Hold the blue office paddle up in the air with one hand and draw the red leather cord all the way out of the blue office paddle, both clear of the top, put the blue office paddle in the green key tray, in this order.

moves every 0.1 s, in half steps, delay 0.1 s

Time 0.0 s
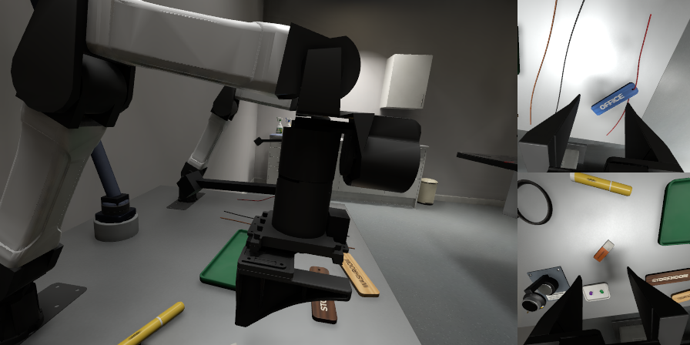C512 R502554317497600501515499599075 L523552463498600500514501599075

hold
L501502501499502499500
L504506504498506496500
L509512508495514490500
L513518515491524483500
L518518519488528481500
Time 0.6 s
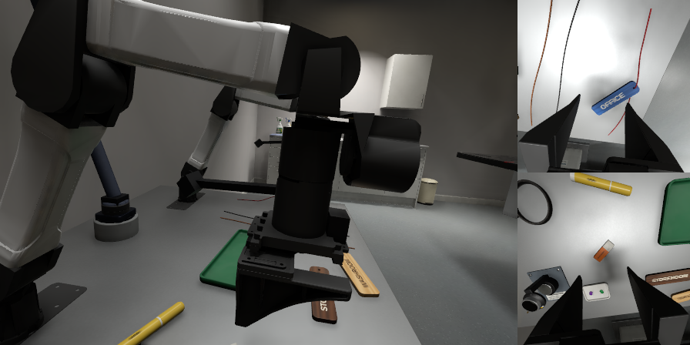C512 R502554317497600501515499599075 L524554463500600499517501599075

L519518520488530478496
L521520519486532477500
L519522520486532477500
L521522519486532477500
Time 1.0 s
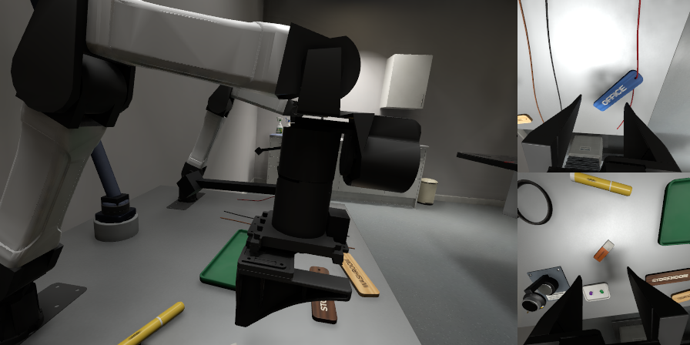C512 R502554317497600501515499599075 L528559467512599489539505592071

L521524519486534477500
L519522517486534477500
L521522519486532477497
L521520519488532478500
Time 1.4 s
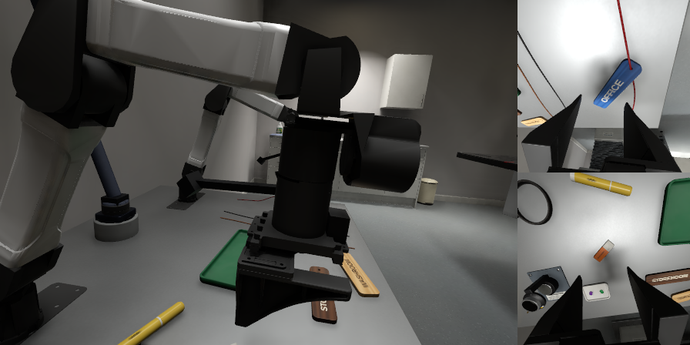C512 R502554317497600501515499599075 L532565471522595477559506581071

L519518517488530478500
L515514513489526482500
L510512509491518486500
L506506505494512492500
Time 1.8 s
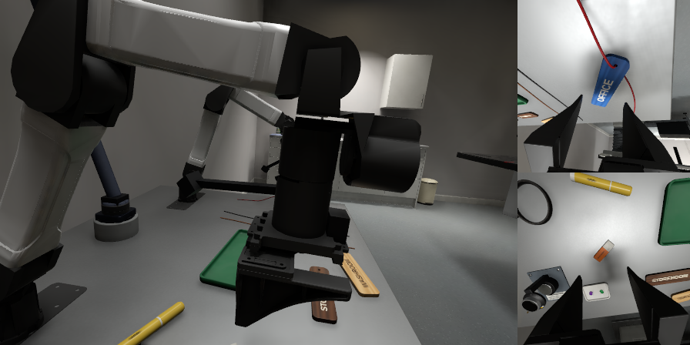C512 R502554317497600501515499599075 L536569474528589464574503567068

hold
L499504501499502499500
hold
hold
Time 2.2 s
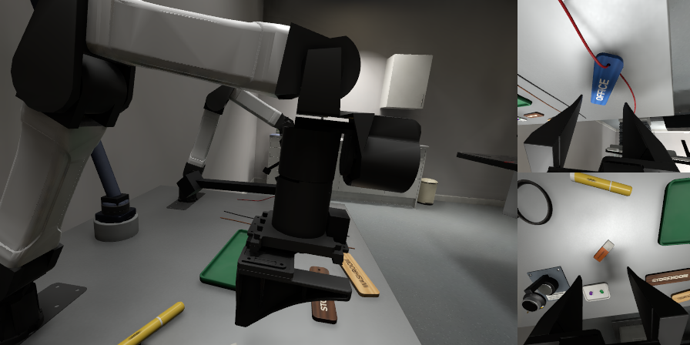C512 R502554317497600501515499599075 L537569475530587461578501563068

L500506497
L500514494
L502526489499498501500
L502540483
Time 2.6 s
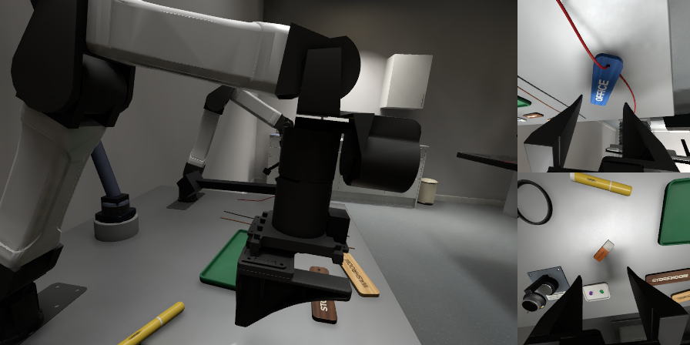C512 R502554317497600501515499599075 L537570474530587461578501563068

L502548480499498501500
L498550485
L498542490
L497532494
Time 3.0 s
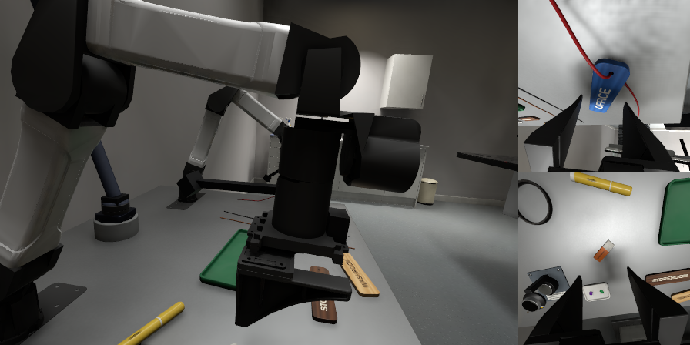C512 R502554317497600501515499599075 L538577471532586461577501564068

hold
L496518499502500504460
L496518499502500504460
L491518498500500506460
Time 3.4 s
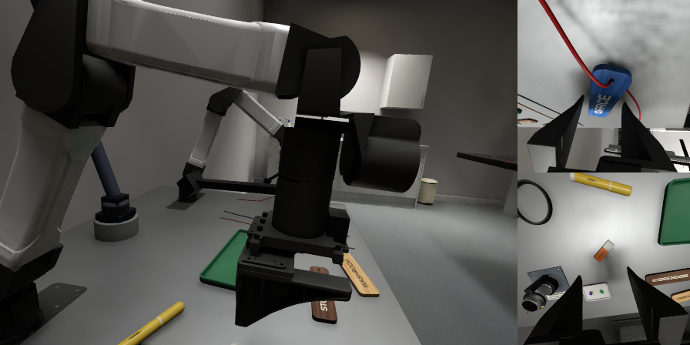C512 R502554317497600501515499599075 L539579471532586461577500564052

L488516495499500507490
L487516494499500507490
L487516494499500507490
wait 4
R499498507501496496500 L488510495497500506500
R501496517504492490500 L488500495494500503500
R502490531508488483500 L488482492490500499500
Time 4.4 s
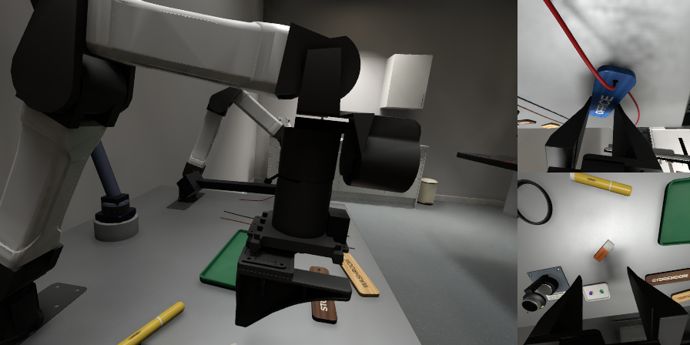C512 R502554317498600501514499599075 L539579472533586462577499564039

R502484548509482475496 L487460488486500495500
R503480556511476470500 L488436489480500487500
R503480559513474468497 L491420489475498480500
R503482559513476468500 L489414485470498476500
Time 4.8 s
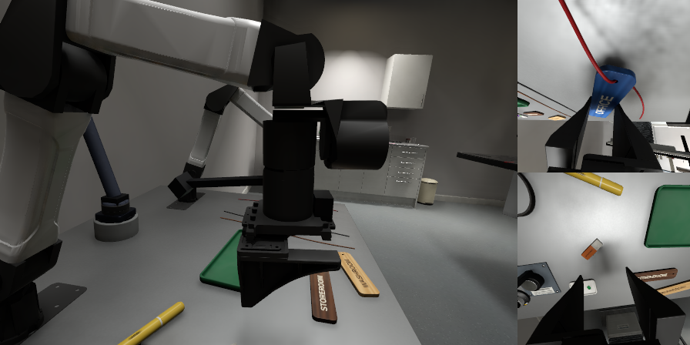C512 R502552325511599507503493600071 L538573470535582455577502564039

R502482561513476468500 L488414481469500475500
R500482562513474468500 L485414481468500473500
R500480562511474467497 L483414480466500472500
R500480562511474467500 L483414480466500472500
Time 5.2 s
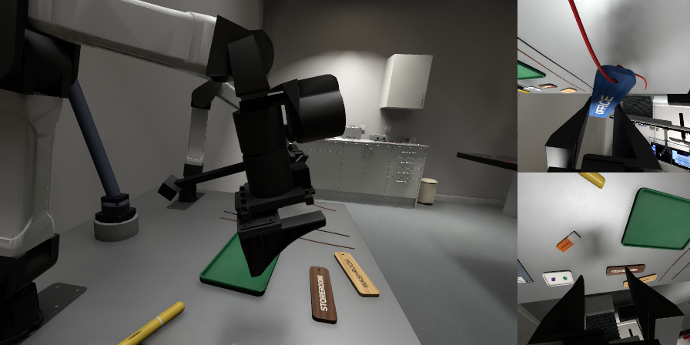C512 R503549336529594518485486598069 L535558467547565440577502563039

R502480561513474468500 L485414481466500472500
R502482561513474468500 L485414481469500472500
R502482561513474468496 L482414481469500472500
R499482561513474468500 L482412481466500472500
